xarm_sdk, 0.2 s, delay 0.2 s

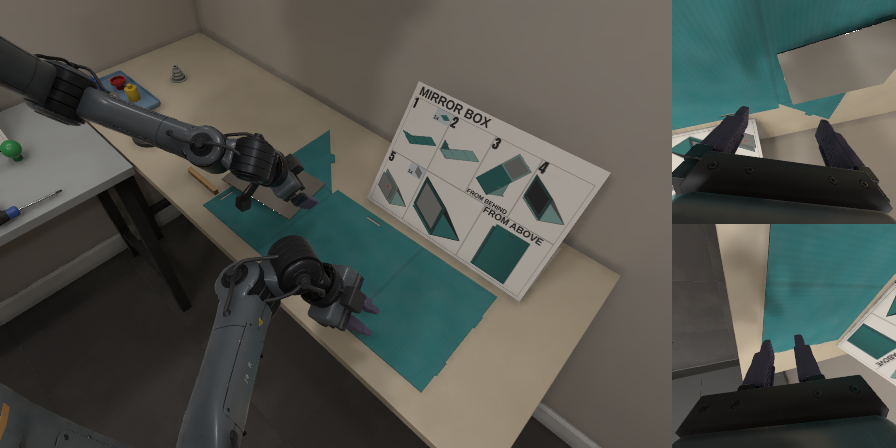R 462 -163 85, 47 -29 -84, 80 55 25, 30. L 523 176 108, 55 25 -80, 0 95 30, 94. Base. Camera 217 -435 776, 36 54 -76, 83 -55 0
right.set_servo_cartesian([461.6, -163.4, 84.8, 163.1, 29.1, 116.2])
right.set_gripper_position(272)
left.set_servo_cartesian([522.8, 175.6, 108.0, 159.6, 31.4, 169.0])
left.set_gripper_position(850)
base.move(0.0, 0.0, 0.0)

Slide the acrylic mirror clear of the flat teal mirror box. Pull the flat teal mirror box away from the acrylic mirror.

right.set_servo_cartesian([470.1, -104.1, 73.9, 147.1, 20.6, 108.2])
left.set_servo_cartesian([528.4, 228.7, 91.2, 164.7, 32.9, 168.9])
base.move(0.0, 0.1, 0.0)
